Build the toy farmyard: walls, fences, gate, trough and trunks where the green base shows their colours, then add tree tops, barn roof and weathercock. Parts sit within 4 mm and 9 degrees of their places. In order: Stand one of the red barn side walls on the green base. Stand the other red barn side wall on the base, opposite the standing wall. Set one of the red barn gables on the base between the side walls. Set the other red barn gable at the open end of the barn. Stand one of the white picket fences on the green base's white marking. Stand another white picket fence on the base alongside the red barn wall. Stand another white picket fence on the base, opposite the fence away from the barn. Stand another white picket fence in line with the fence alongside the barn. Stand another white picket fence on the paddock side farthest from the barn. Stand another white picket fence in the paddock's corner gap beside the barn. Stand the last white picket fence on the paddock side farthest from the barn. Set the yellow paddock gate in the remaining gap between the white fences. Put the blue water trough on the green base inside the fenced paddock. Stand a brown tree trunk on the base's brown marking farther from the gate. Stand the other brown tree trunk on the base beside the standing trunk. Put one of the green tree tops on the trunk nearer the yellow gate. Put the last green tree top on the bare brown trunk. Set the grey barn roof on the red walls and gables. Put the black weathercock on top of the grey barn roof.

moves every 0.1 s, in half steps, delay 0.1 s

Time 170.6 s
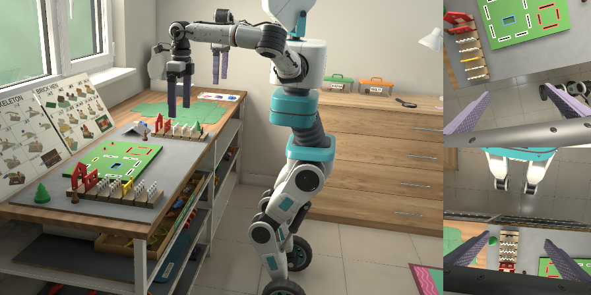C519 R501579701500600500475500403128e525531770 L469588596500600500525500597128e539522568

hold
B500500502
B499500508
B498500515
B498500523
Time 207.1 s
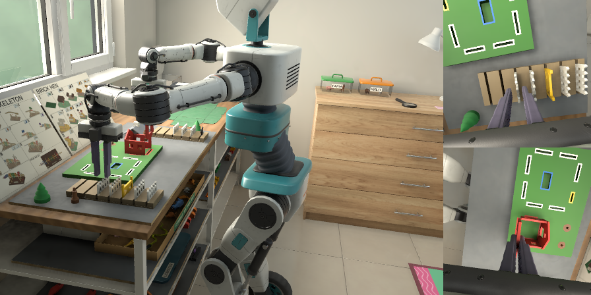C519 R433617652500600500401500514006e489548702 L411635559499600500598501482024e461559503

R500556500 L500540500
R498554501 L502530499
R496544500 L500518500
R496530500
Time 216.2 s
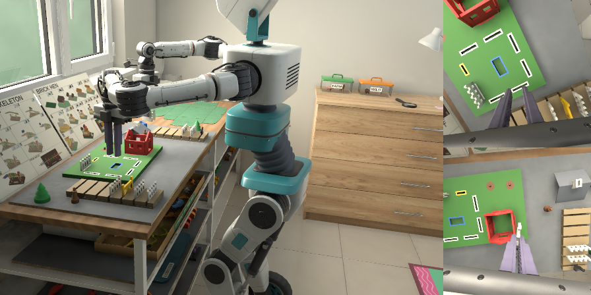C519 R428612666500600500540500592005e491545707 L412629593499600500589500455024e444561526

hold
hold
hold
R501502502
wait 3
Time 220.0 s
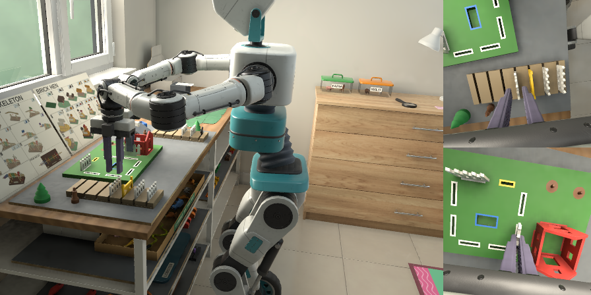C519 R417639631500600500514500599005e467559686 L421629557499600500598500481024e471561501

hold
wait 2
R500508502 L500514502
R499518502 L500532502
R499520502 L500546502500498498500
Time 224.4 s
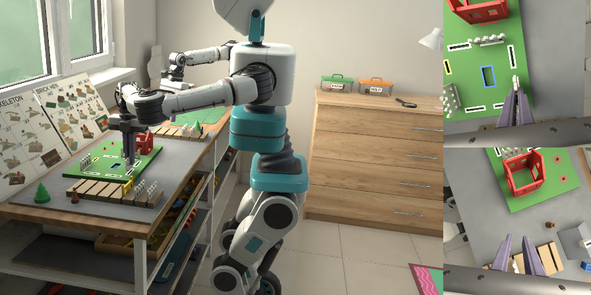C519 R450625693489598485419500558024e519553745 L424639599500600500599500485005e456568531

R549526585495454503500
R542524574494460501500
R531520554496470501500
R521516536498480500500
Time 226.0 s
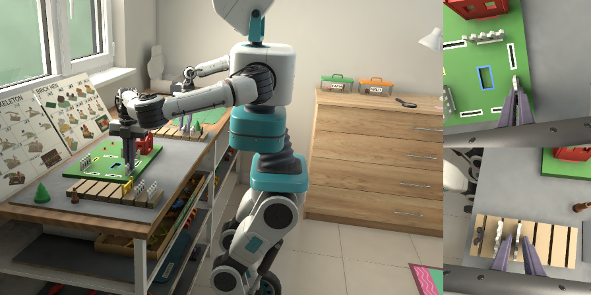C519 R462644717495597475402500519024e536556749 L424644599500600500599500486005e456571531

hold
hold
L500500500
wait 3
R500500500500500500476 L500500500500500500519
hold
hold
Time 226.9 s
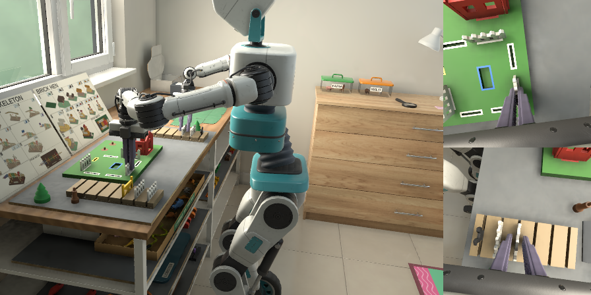C519 R462644717495597475402500519024e536556749 L424644599500600500599500486005e456571531

hold
hold
hold
R500494500 L500496500
R500484500 L500482500
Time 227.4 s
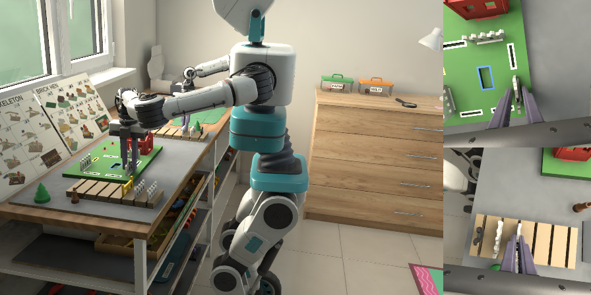C519 R462644717495597475402500519005e536556749 L424644599500600500599500486024e456571531

R500472500 L498468500
R500464500 L500458500
R497460497500502500500 L503458495
R488456484500508500500 L507460484
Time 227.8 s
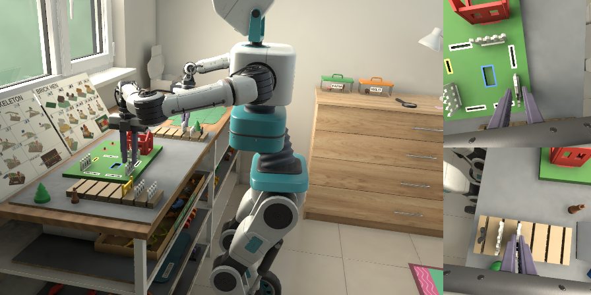C519 R462637717495597475402500520005e537555749 L424637599500600500599500486024e456568531

R474456467500516498500 L512466464500502500500
R455456447500526500500 L521474442
R442456429500536500500 L529480421500502500500
R431454415500544500500 L534488408500504498500
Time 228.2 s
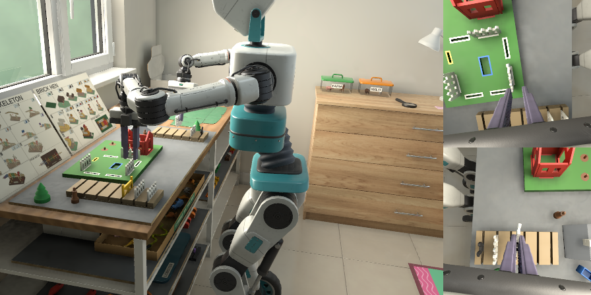C519 R455628708491597476406500534005e533554749 L428630589499600500599501485024e458565523

R426456410500548500500 L537494401500504498500e550488413
R425458408500550502500 L539498401500504498500e558486413
R425460408500550502500e406482464 L537502403e563490420
R425464408498550500500e403478453 L535510410500502498500e564490430
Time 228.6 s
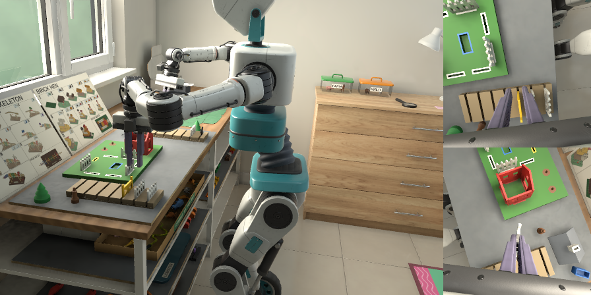C519 R439618688483597481424500565005e516553744 L436629568499600501598501482024e469563503

R423468409498550500500 L527518424e555492446
R426476410500550502500 L519522448500502498500e541500464
R426480410500550502500 L514522470
R426488410500550502500 L505512487
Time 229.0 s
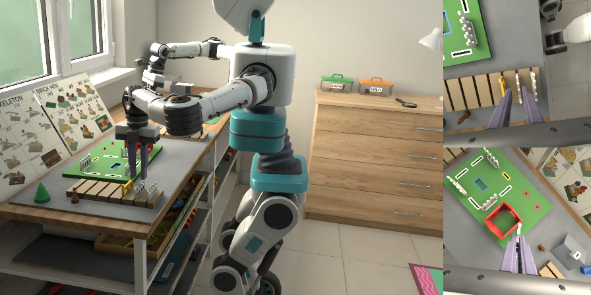C519 R423612668478597488453500588005e494549731 L441633554500600501598500481024e481561491

R426494410499548502500 L501504496498500500500
R428500410499548502500
R429506414500548502500
R436514420500544502500
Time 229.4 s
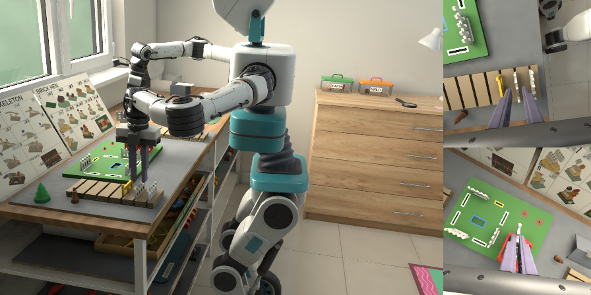C519 R407611648475597497488500599005e476547710 L442634553500600500598500481024e483562490

R446524435500536502500
R462536453499526502500
R478546474499516502500
R489550490
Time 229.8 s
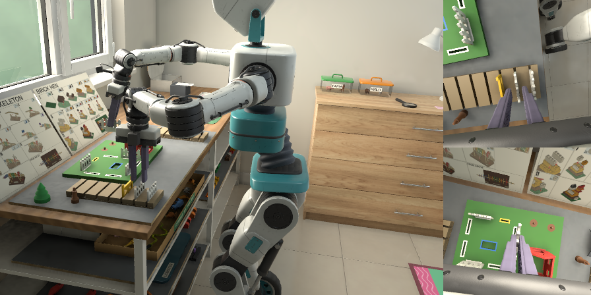C519 R397617635475597503512500599005e467549688 L442634553500600500598500481024e483562490

R496550499
R500546502
R500536502
R500518500
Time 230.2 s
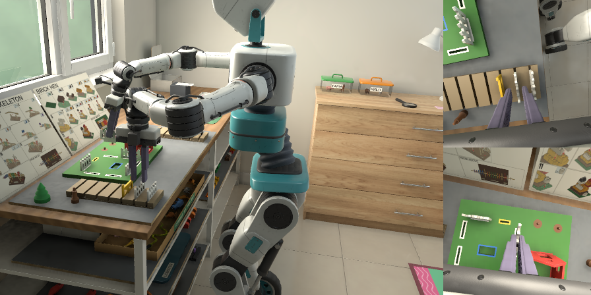C519 R397627635474597503514500599005e467554685 L442634553500600500598500481024e483562490

hold
hold
hold
R500514500 L500518502
R500528500 L501536504500498500500
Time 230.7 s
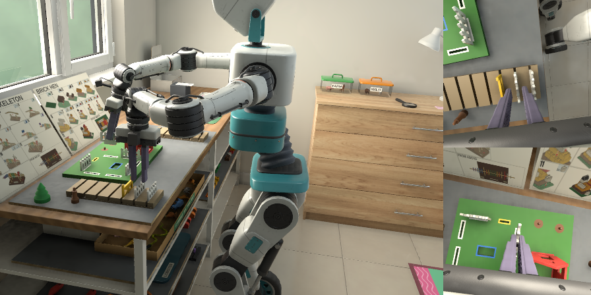C519 R397628635474597503514500599005e467556685 L442634553500600500598500481024e483562490

R500540500 L501544504
R500542502 L500540500
R500540500 L500530500
R500532500 L500518500
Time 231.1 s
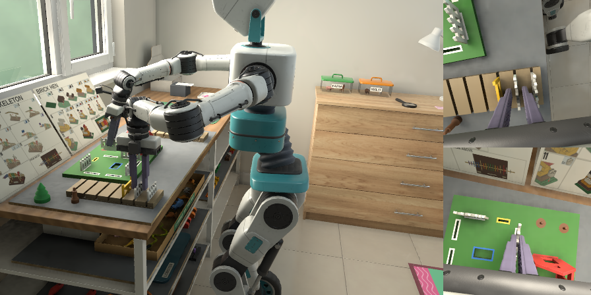C519 R397636635475597503514500599005e467560685 L442642554500600500598500482024e482565491

R500526500
R500518500
R500516500 L500500500
R500516500
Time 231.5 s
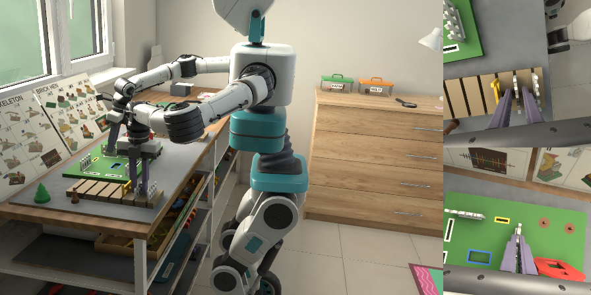C519 R397642635474597503514500599005e467563684 L442644554500600500598500482024e482566491

R500510500
hold
hold
R500504500500500500519 L500500500500500500476
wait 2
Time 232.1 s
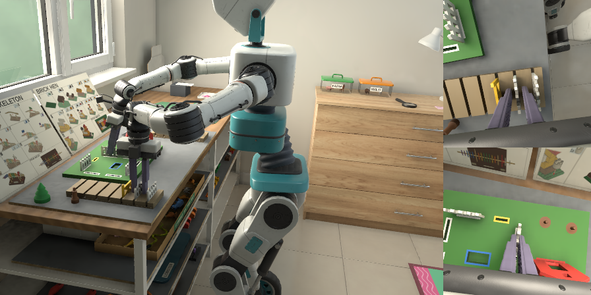C519 R397644635474597503514500599005e467564683 L442644554500600500598500482024e482566491

hold
hold
hold
R500488500 L500490500
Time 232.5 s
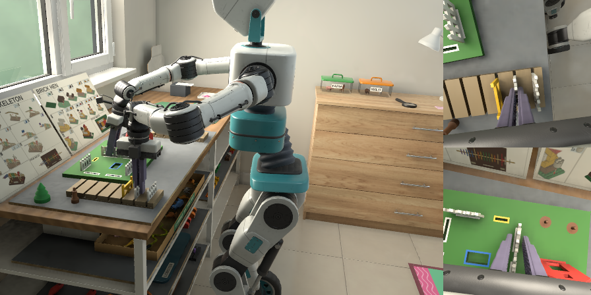C519 R397644635475597503514500599024e467564683 L442644554500600500598500482005e482566491

R500468500 L500472500
R500450500 L498456500
R500442500 L500446500
R500436500 L499442502500496500500
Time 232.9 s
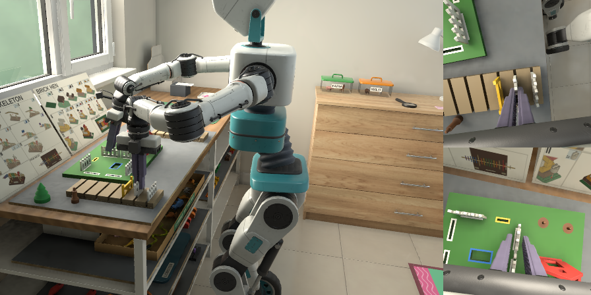C519 R397638635474597503514500599024e467561684 L442639554500600500598500482005e482564491

R500434500 L494442510500490500500
R506438507501498498500 L486450520500478498500
R516444517500492498500 L476460528500464498500
R534452533499480496500 L467470536500452500500
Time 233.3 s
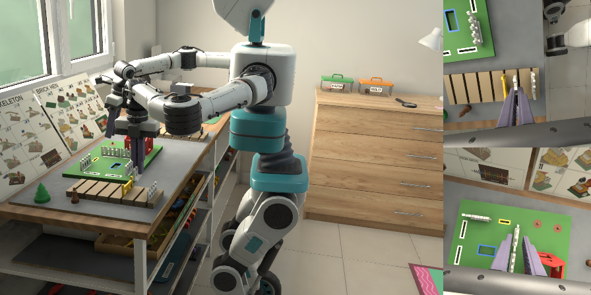C519 R397624635475597504513500599024e467554686 L440627556500600500600500490005e480561492

R553464553501470494500 L465482543500446500500e460494538
R568478571500462492500 L462494548500442500500
R581492582500454490500e552488607 L461502546500440502500
R586500587502450489500e561496605 L461506546500440502500
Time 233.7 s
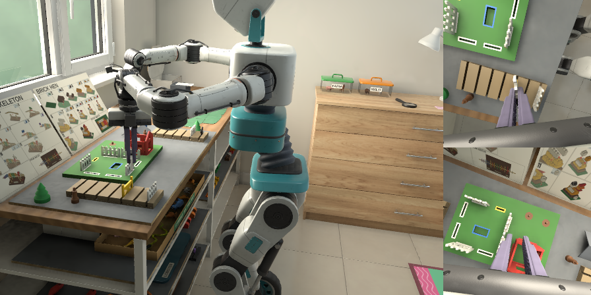C519 R408616646477597499492500600024e472549703 L433622564501600500595499530005e471560500

R588506588502450491500e570504599 L461508546500442502500
R588514588504452491500 L461510546500442500500
R589520590504452489500 L461510546500442500500
R589522590504450489500 L461510546500440502500
